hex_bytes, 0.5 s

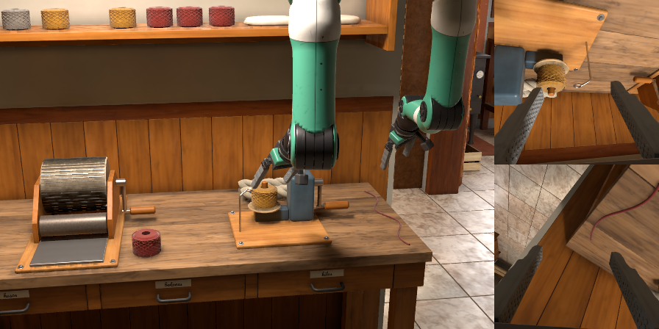R 446 580 1820, -2 80 59, -83 32 -46, 80. L 59 535 1500, -29 73 62, -90 0 -43, 80. Base. Camera 735, 0 31 95, 100 0 0

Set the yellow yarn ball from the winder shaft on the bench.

800800800800800800000800800800800800800000A56A9F4B1
